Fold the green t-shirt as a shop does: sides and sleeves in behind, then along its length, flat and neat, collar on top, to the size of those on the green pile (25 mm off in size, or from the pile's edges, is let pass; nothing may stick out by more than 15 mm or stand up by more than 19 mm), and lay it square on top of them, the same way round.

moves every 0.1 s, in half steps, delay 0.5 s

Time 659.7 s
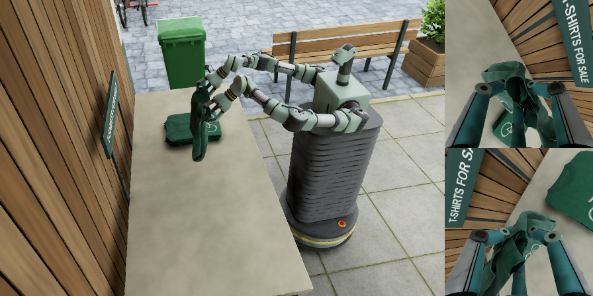C541 R458731628425564486563577512005t500486643i507505641m493505642e543717689 L469731574424564486437423488007t500512644i509493642m492493642e570717547

B528449501
B526452501
B525456501
B523459501
B520463500
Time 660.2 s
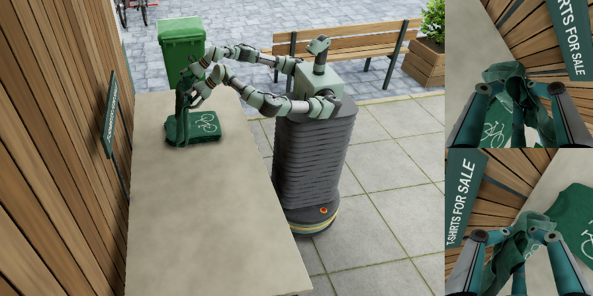C541 R435731656425564486563577513005t500486643i507505641m493505642e520717717 L445731602425564485437423488007t500512644i509493642m492493642e547717576

B518467500
B516471500
B513476501
B510480501
B508485500
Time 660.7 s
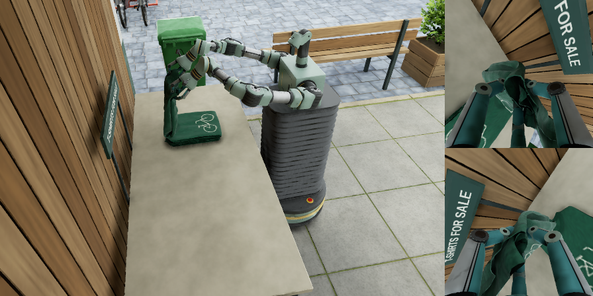C541 R416731677425564486563577513005t500486643i507505641m493505642e501717738 L426731623425564485437423488007t500512644i509493642m492493642e528717597

B506489500
B504494500
hold
hold
hold
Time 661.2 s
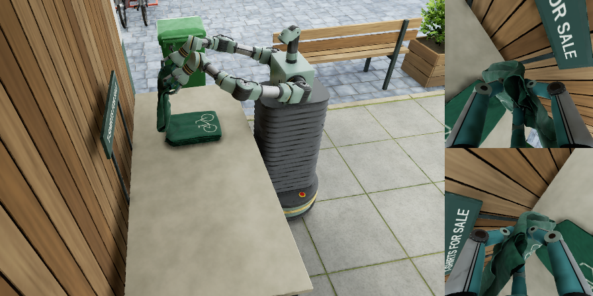C541 R405731690425564485563577513005t500486643i507505641m493505642e490717751 L416731636425564485437423488007t500512644i509493642m492493642e518717610

hold
hold
hold
hold
hold
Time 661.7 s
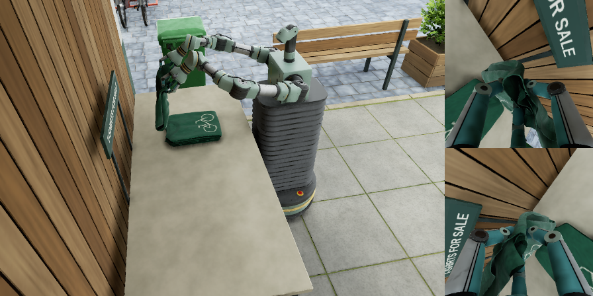C541 R403731692425564486563577513005t500486643i507505641m493505642e488717754 L413731638425564485437423488007t500512644i509493642m492493642e515717613

hold
hold
hold
hold
R511498505 L512498503
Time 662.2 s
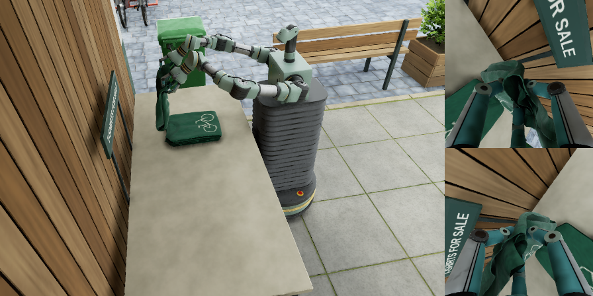C541 R403731692425564486563577513005t500486643i507505641m493505642e488717754 L414731638425564485437423488007t500512644i509493642m492493642e515717613

R521498508500500498500 L521498506500500498500
R529496509500500496500 L529496509500500496500
R535496512 L535496510501500494500
R539496510501500494500 L537496512
R541496513501502494500 L541496513501500494500
R543496513501502494500 L543496515503502494500
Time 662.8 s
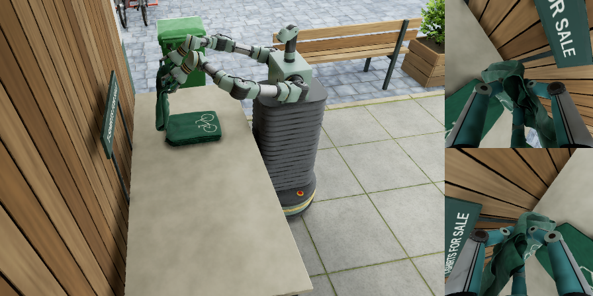C541 R404731692425564486563577513005t500486643i507505641m493505642e488717754 L414731638425564485437423488007t500512644i509493642m492493642e515717613

R547496515503502494500 L545496515503502492500
R549498516503500492500 L549498516
R550498518501500492500 L551498516501500492500
R553496516501500492500 L553498516501500492500
R556496518501502492500 L555498516501502490500
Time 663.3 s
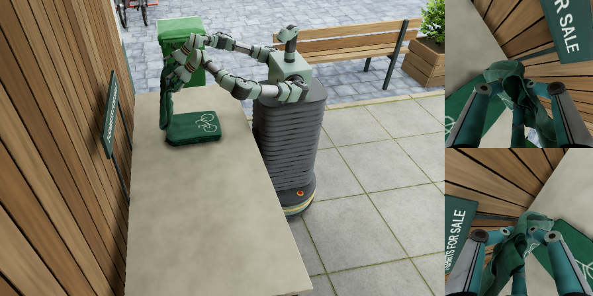C541 R410731694427567486565574513005t500486643i507505641m493505642e488716759 L420731640427566485435425488007t500512644i509493642m492493642e517716610

R558498517501502492500 L557498516501502492500
R560498517503502492500 L558498517501502490500
R560498517503500490500 L560498517501500490500m522515482
R560496517503500490500 L560498517501500490500
R562498517501502490500 L563498515503500490500
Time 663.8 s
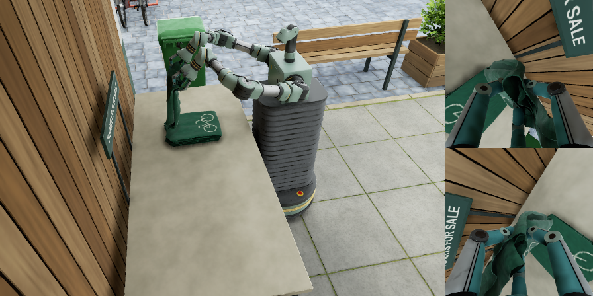C541 R419731697430570487569571513005t500486643i507505641m493505642e489714764 L429731644430570487431428487007t500512644i509493642m492493642e520714607

R565498515501502490500 L563500515503502490500
R565500515501502490500 L565498515503502490500
R565498513501502490500 L565500513501502490500
R565498513501500490500 L565500511501500490500
R567498512503500490500 L565500511501500490500
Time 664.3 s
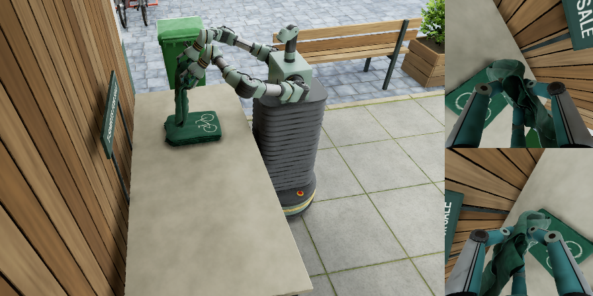C541 R430732701434574488573567514005t500486643i507505641m493505642e492710770 L441732647434574488427433487007t500512644i509493642m492493642e523710604

R567500512503500490500 L565502511501500490500
R565502511503500490500 L565504511501500490500
R563506511501500490500 L563506511501500490500
R563506511501500490500 L561506511501500490500
R561508511501500490500 L561508509503500490500
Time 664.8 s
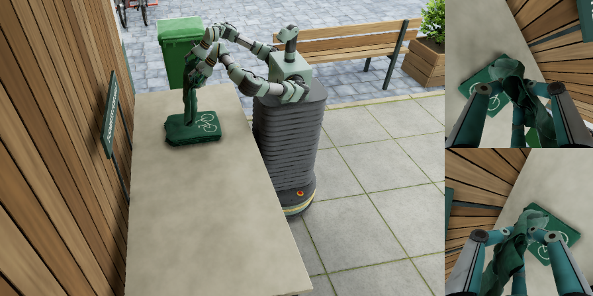C541 R443732703439578489577562513005t500486643i507505641m493505642e495706775 L453732650439578489423438487007t500512644i509493642m492493642e527705600

R561510511501500490500 L559510509503500490500
R559510511503500492500 L559510509503500490500
R557512510503500492500 L557512510501500490500
R555510510503500492500i479487483 L555510510501500492500
R553512510501500492500 L553512508501500492500
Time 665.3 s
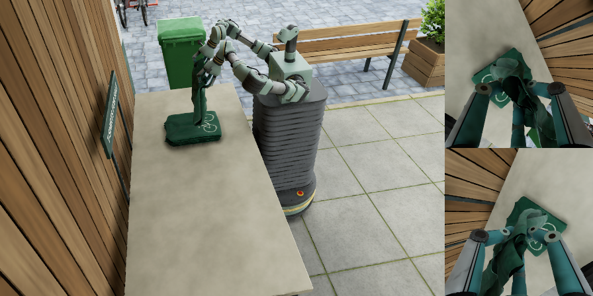C541 R455733705444582490581557514005t500486643i507505641m493505642e499701778 L465734652444582490419443486007t500512644i509493642m492493642e531701598

R551512510501500492500 L549512508501500492500
R549512510501500492500 L547512507501500492500
R545512507501500492500 L545510507501500492500
R543510507501500492500 L543510507
R542510507 L540508506501500494500
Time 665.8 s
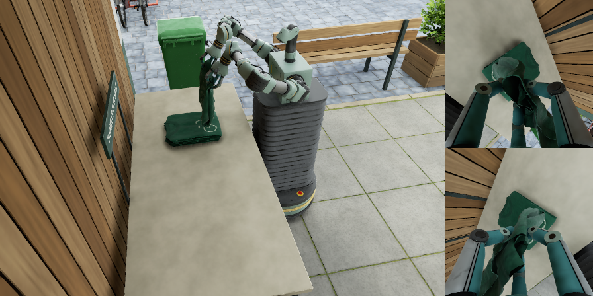C541 R466736707448585491584553515005t500486643i507505641m493505642e502698781 L476736654448585491416448486007t500512644i509493642m492493642e535698596

R538508506503500494500 L538508506501500494500
R536508506 L534508506
R530508505500500496500 L532508506500500496500
R524504505500500496500 L522504502500500496500
hold
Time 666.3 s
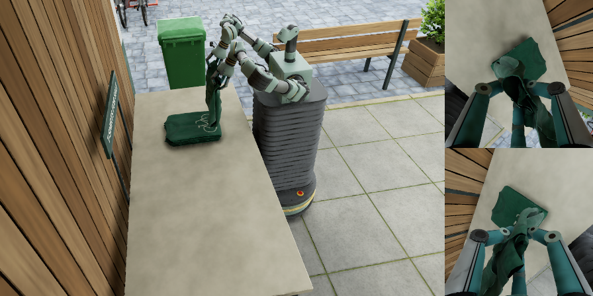C541 R475739709452588491586548515005t500486643i507505641m493505642e504696783 L485739655452587492414452485007t500512644i509493642m492493642e538695595

hold
R504498500 L504498500
hold
hold
hold
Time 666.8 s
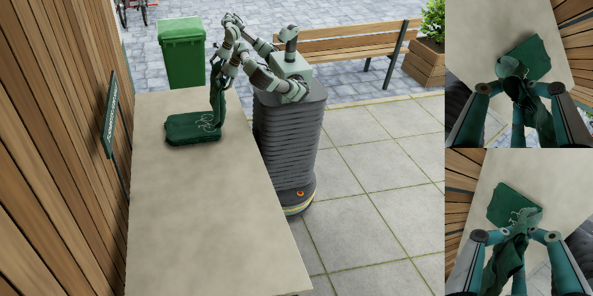C541 R481741710455589492588546515005t500486643i507505641m493505642e505695784 L490741656455589492412454485007t500512644i509493642m492493642e539694595

hold
hold
R504496498 L504498500
hold
hold
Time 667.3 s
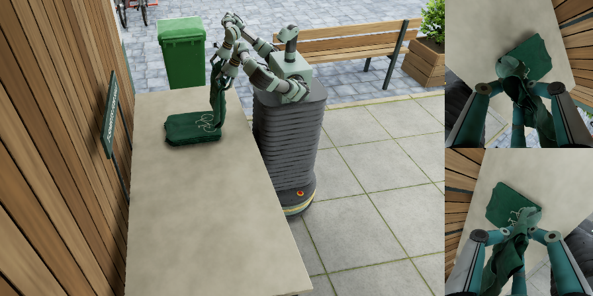C541 R481741710455589492588545515005t500486643i507505641m493505642e506694784 L490741656455589492412455485007t500512644i509493642m492493642e540694595

hold
hold
hold
hold
hold
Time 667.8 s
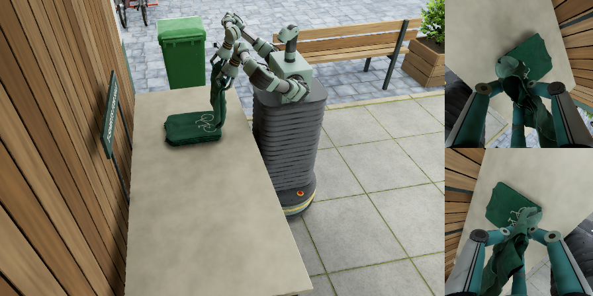C541 R481741710455589492588545515005t500486643i507505641m493505642e506694784 L490741656455589492412455485007t500512644i509493642m492493642e540694595

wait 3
R512500503 L512498501
R520504504 L520502502
R526506505 L526504503
R526508505 L526508505
R522512504 L522512504
R516516504 L516516504
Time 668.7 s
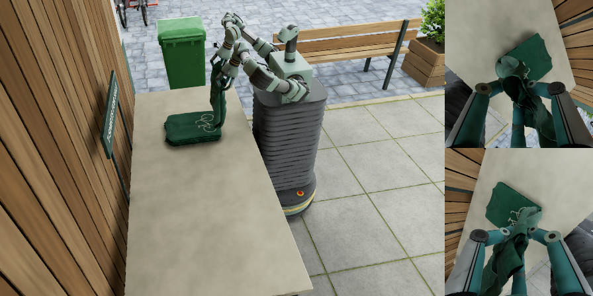C541 R481741710455589492588545515005t500486643i507505641m493505642e506694784 L491741656455589492412455485007t500512644i509493642m492493642e540694595

R508520501 L510522501
R502526500 L504526500
R498528498 L498528498
R494528499 L492528497
R486526498 L486526496
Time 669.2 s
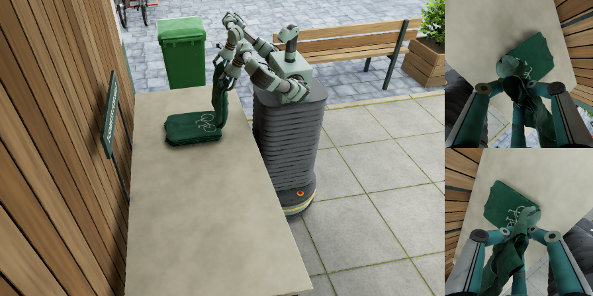C541 R485743711455589492588546515005t500486643i507505641m493505642e506693785 L494743657455589492412454485007t500512644i509493642m492493642e541693595

R480526498500500498500 L480524496
R472524495 L474524495500500498500
R468524494 L468524494
R466524494 L464524494
R464524494 L464524494500500498500
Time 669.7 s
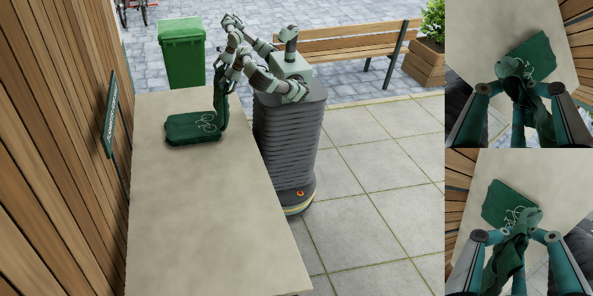C541 R485748710455589492588545515005t500486643i507505641m493505642e505696785 L494749657455589492412455485007t500512644i509493642m492493642e539695594

R466524494 L466524494
R467526492500500500500 L468526494
R469526492 L468528494
R468528494 L466530494
R468530494 L466530494
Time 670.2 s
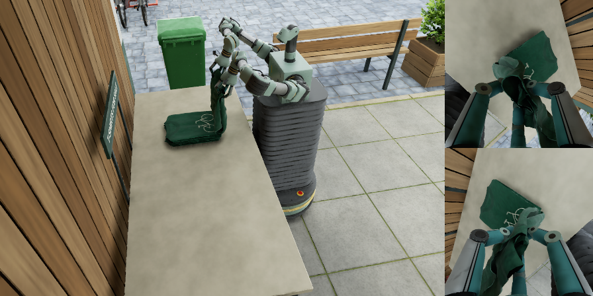C541 R479754710456590492588544515005t500486643i507505641m493505642e501701784 L488754656456590492412456485007t500512644i509493642m492493642e535701594

R466530494 L466530494
R466530494 L468528494
R466530494 L468530494
R468530494 L468530494
R468530494 L468530494
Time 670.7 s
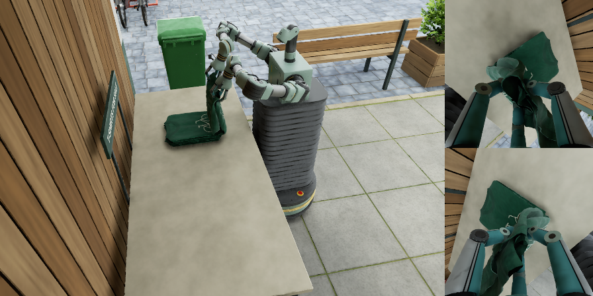C541 R472760708457590492588544516005t500486643i507505641m493505642e497707783 L481760654457590492411456485007t500512644i509493642m492493642e531707593

R468530494 L469528492
R468530494 L469528492
R468528494 L468528494
R470528495 L468528494
R470526495 L470528495
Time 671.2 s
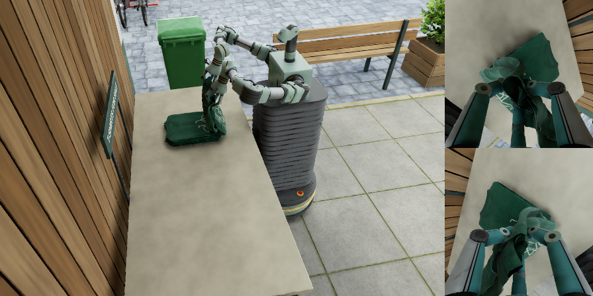C541 R465766707457590492588544515005t500486643i507505641m493505642e494714782 L474766653457590492411456485007t500512644i509493642m492493642e528713594

R472526495 L472526495
R472526495 L472526495
R472526495 L472524495
R474524495 L474524495
R476522495 L476524495
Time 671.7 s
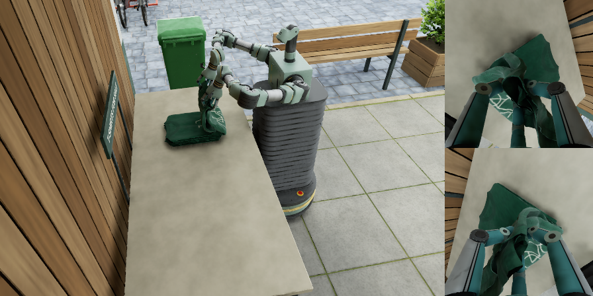C541 R458772706457590492588544515005t500486643i507505641m493505642e491720780 L467772652457590492411456485007t500512644i509493642m492493642e525720594

R478520496 L478522496
R478520496 L478522496
R478520496 L478518496
R480518496 L480518496
R482518498 L482516496
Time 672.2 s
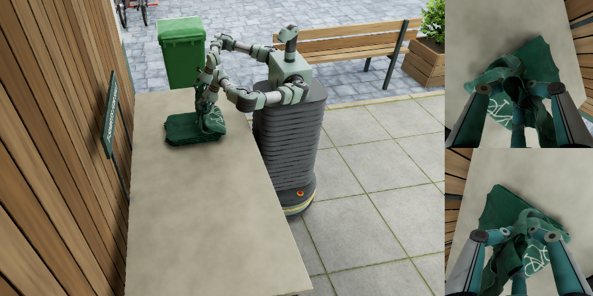C541 R452778705457590492588544515005t500486643i507505641m493505642e490726779 L461778651457590492411456485007t500512644i509493642m492493642e522725595

R484516498 L484516496
R486514498 L486514498
R486512496 L486512498
hold
hold
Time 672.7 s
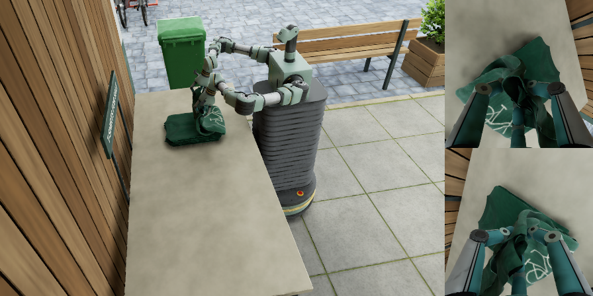C541 R448782704457590492588544515005t500486643i507505641m493505642e488730777 L457782650457590492411456485007t500512644i509493642m492493642e521730596

hold
hold
hold
R498502500 L498502498
R492506499 L492506497
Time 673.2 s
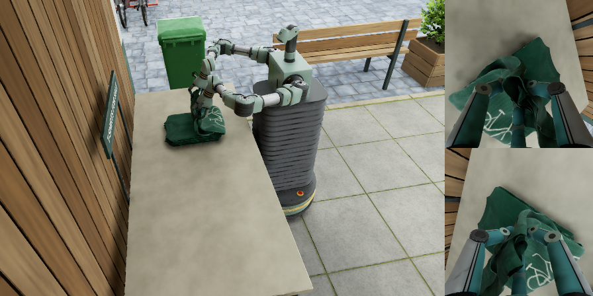C541 R444785704457590492588544515005t500486643i507505641m493505642e488733776 L454785650457590492411456485007t500512644i509493642m492493642e520733597

R486512498 L486512496
R482514496 L482514496
R478516496 L478516496
R476518495 L476516495
R474518495 L474520495
R472520495 L472520495
R470522495 L470522495
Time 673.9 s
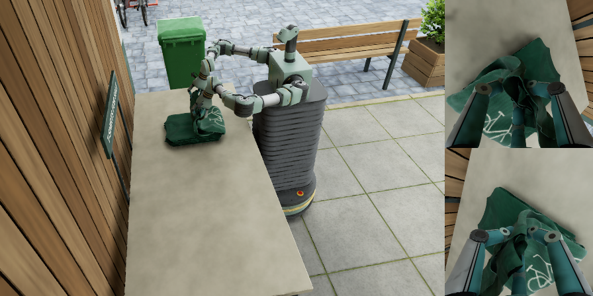C541 R443786703456590492588544515005t500486643i507505641m493505642e487734776 L452787649457590492411456485007t500512644i509493642m492493642e519734597

R468524494 L468524494
R466524494 L466524494
R466526494 L466524494
R466524494 L466526494
R466526494 L466526494502502502500
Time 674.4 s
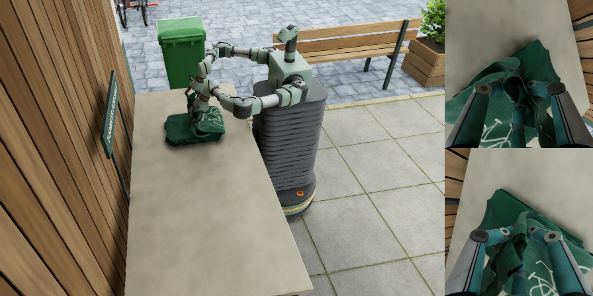C541 R438791702457590492588544515005t500486643i507505641m493505642e486738774 L447791648457590492411456485007t500512644i509493642m492493642e518738599

R466524494 L467524492
R466524494 L467524492
R466524494500500502500 L466522494500500502500
R468522494 L468522494
R470520495 L470522495
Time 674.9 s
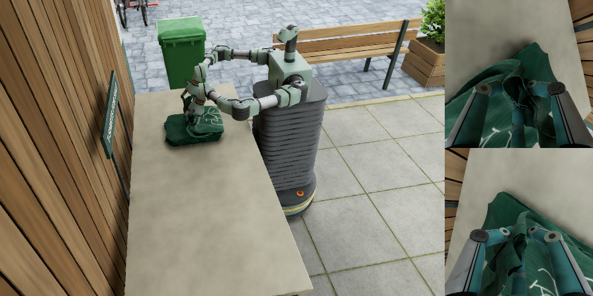C541 R431796701457590492588544515005t500486643i507505641m493505642e485743770 L440796647457590492411456485007t500512644i509493642m492493642e516743603

R472520495500500502500 L474520495500500502500
R474516495 L476518495
R476516497 L478516496
R480514496500500502500 L480512496500500502500
R484512496 L482510496
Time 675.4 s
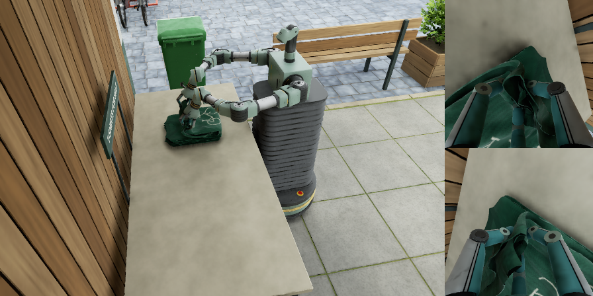C541 R424801700456590492588544515005t500486643i507505641m493505642e485747766 L433801646456590493412456485007t500512644i509493642m492493642e514748606

R490506499
hold
hold
L502498500
R502498500
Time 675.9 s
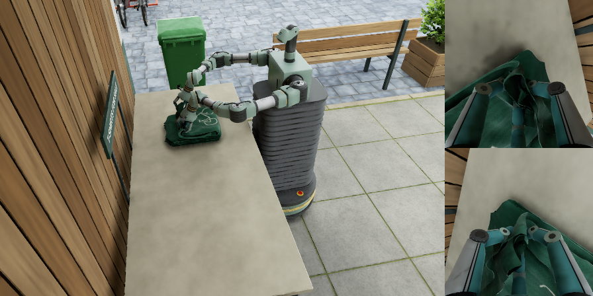C541 R418805699456589492588545516005t500486643i507505641m493505642e484750762 L428805645456589493412455485007t500512644i509493642m492493642e512751610

hold
hold
hold
hold
hold
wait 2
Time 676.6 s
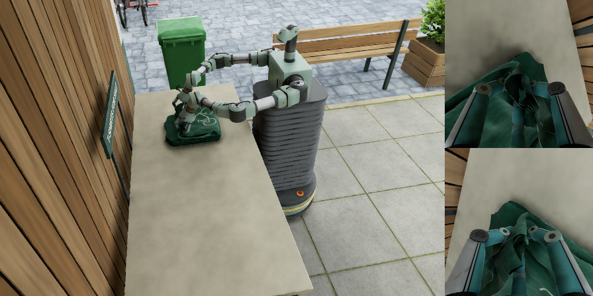C541 R417806699455589492588545515005t500486643i507505641m493505642e484751761 L426807645455589493412455485007t500512644i509493642m492493642e512752611

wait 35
R502496498500500502500 L504496500500500502500
R502494498500500504500 L502494502
R502494496 L502494502500500504500
R500494496500502504500t500520489i479488484m522486482 L500494504t500480488i479514484m521514484
R500494496500502504500t500519489i480488485m521487483 L500494504500500504500t500482490i481513486m518513486
R498494496500500504500t500518490i481488486m520487484 L498494502t500483491i483512488m517512488
R498494496t500513494i487492492m514491491 L498492502500500504500t500488494i488509492m512509492
R498492496500500504500t500501500i501500501m500499500 L498492504t500501500i501502500m499502500
R498492496t500493503i511506505m490505504 L498492504500500504500t500509502i509497504m491497504
R498492496500500504500t500492502i513507505m487506504 L498492504500500504500t500510502i511496504m489495504
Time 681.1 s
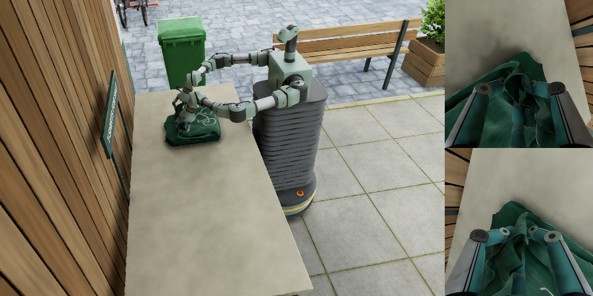C541 R417806698454588492587547515005t500486643i507505641m493505642e484751761 L426806645454588492413453485007t500512644i509493642m492493642e512752611

R498494496500500504500t500490501i516508504m484508503 L498494504500500504500t500511502i514494504m486493504
R500494496t500495501i508504502m491504502 L498494504500500504500t500507501i509496502m492496502
R500494496500500504500t500495500i506503500m494503500 L498494502500500504500t500506500i506497500m494497500
R500492496500500504500t500497500i503502500m497502500 L500494502500500504500t500502500
R498492496500500504500t500496500i504502500m497502500 L500492502t500504500i503498500m496498500
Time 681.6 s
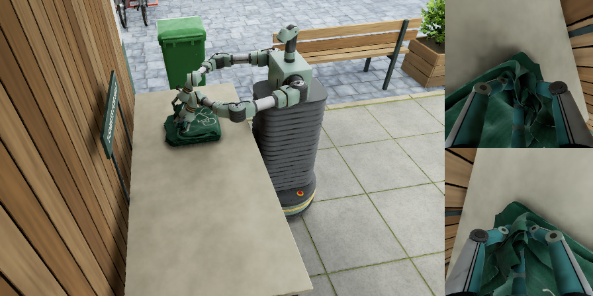C541 R416805698452587492586549515016t500481646i512508644m488508644e484751761 L424805646452587492414451485017t500518646i513492645m487492645e512751611

R498492496500500504500t500497500m497502500 L498492502500500504500t500503500i503498500m497498500
R498492496t500495500i504503500m496502500 L496492502t500505500i504497500m495498500
R498492496500500504500t500497500i502502500 L496492504498500504500t500503500i503498500m497498500
R496492496t500495500i505503500m495503500 L498492504498500504500t500505500i505497500m495497500
R496494496500500504500t500497500i503502500m497502500 L498492504500500504500t500503500i503498500m497498500
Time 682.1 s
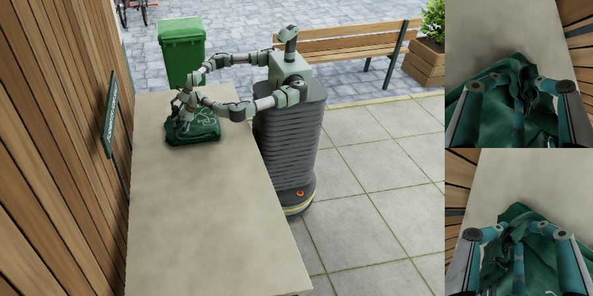C541 R415805697450586492585551515041t500472647i525514647m475514647e484751761 L423805646450586492415449485040t500528647i524486647m476486647e512751612

R496494496500500504500t500494500i505503500m495503500 L498494504500500504500t500506500i505497500m495497500
R498492496t500497500i503501500m498502500 L496494504500500504500t500503500i503498500m497499500
R498492496498500504500t500494500i505503500m495503500 L496494502500500504500t500506500i505497500m495497500
R498492496t500497500i503502500m497502500 L496492502500500504500t500503500i503498500m497498500
R496492496500500504500t500494500i505503500m494503500 L498492502500500504500t500506500i505497500m495497500
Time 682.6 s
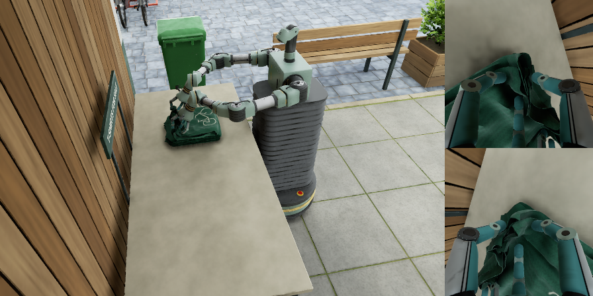C541 R414804696448585491584553515053t500466647i530517647m470517647e484751760 L422804647448585491416447486053t500535647i530483647m470483647e512751612

R496492496500500504500 L498492502500500504500
R494492495499500506500 L496490502500500504500i503498500m497498500
R492490497499500506500t500498500i502501500m498501500 L492490499499500506500t500502500i502499500m498499500
R490488499499500506500 L490488499499500506500
R488488499499500508500i502501500m499501500 L488488499499500508500i502499500m498499500
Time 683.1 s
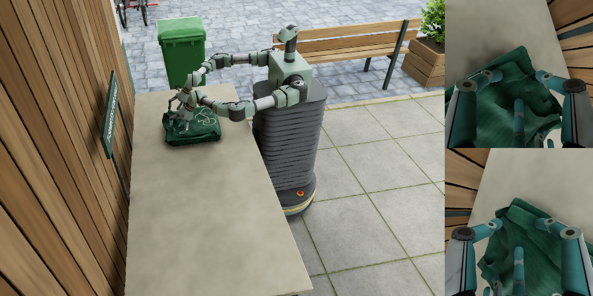C541 R413803695446584491583555514066t500459647i535520647m465520647e484751759 L421803647446584491418445486065t500541647i535480647m465480647e511751613

R486486498499500508500 L486488498499500508500
R484488496497500510500t500499500m499501500 L484488496497500510500t500501500
R482490496497500510500 L481490494497500510500
R480494496499500510500 L480494496499500510500
R478496496499500510500 L478496496499500510500
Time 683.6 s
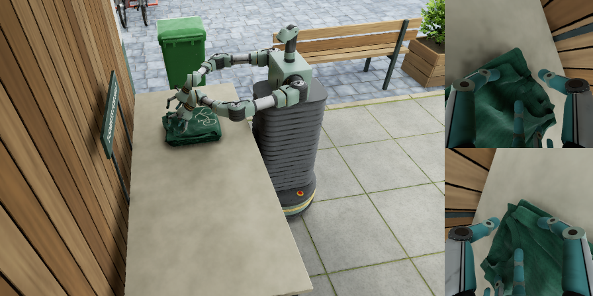C541 R411802694443582490581557514074t500455647i539522647m461522647e484751759 L419802647443582490419442486074t500545647i539478647m461478647e511751613

R476500495499500510500 L476498495499500510500
R474502495499500512500 L474500495497500512500
R474504495499500512500 L474502495499500512500
R474504495499500512500 L474504495499500512500
R474504495497500512500 L474504495499500512500
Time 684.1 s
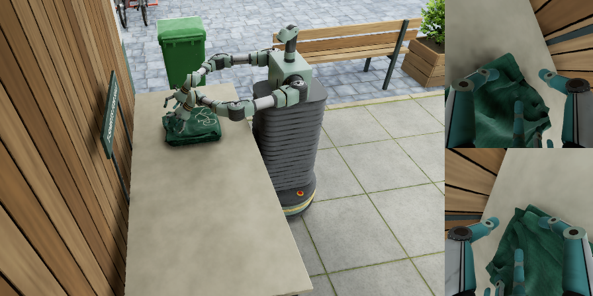C541 R407800694438578490577562513076t500454647i540523647m460523647e484751758 L415800647438578489423438487076t500546647i540477647m460477647e511752614

R474504495497500512500 L474506495497500512500
R474506495497500512500 L474506495497500512500
R474506495499500512500 L474508495497500512500
R474506495499500512500 L474506495499500512500
R476504495499500512500 L476506495499500512500
